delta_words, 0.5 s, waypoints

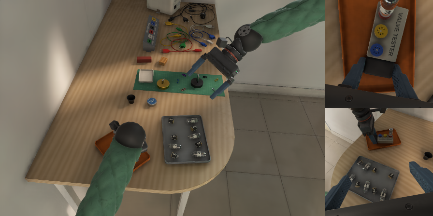R 153 549 594, -67 64 -38, -59 -15 79, 110. L -98 759 425, -12 96 24, 89 0 45, 49. Camera 781, 2 75 66, 100 -3 0

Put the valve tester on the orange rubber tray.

R right 0 L down 4 tipaway 0 open 11
